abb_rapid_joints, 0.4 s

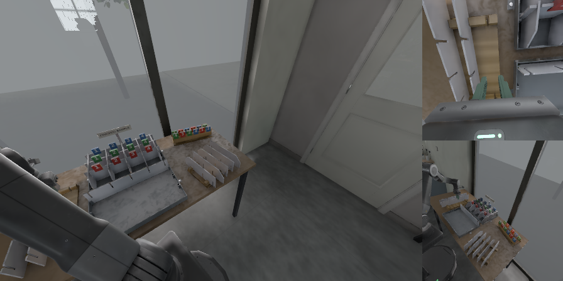R joints -21 45 73 0 62 36, 612 145 132, 0 0 -100, -25 -97 0, 25. Torso joints 448. Base. Head -49 38. Camera -111 -64 702, 52 -59 -62, -75 -66 0
MoveAbsJ [-21.3,45.0,72.5,0.0,62.4,35.9], vmax, fine, tool0;
g_MoveTo 25.4;
Set_torso [447.9];
Set_base [0.0,0.0,0.0];
Set_head [-48.6,38.4];

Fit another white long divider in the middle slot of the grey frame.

MoveAbsJ [-23.7,47.3,69.1,0.0,63.6,38.4], vmax, fine, tool0;
Set_base [0.0,0.1,0.0];
